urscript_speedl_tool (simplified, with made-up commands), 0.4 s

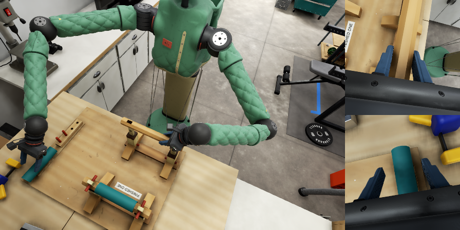R -578 927 298, -27 76 -59, -91 -1 41, 70. L 38 767 384, -58 77 26, 41 0 91, 34. Base. Camera 1018, 8 83 56, 100 -10 0

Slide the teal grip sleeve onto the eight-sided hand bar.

right: speedl(in_tool([0.000, -0.001, -0.003, 0.00, 0.00, 0.00]), a=5)
right: rq_move(93)
left: speedl(in_tool([0.000, 0.001, -0.001, 0.00, 0.00, 0.00]), a=5)
left: rq_move(200)
set_base([0.000, 0.000, 0.000])
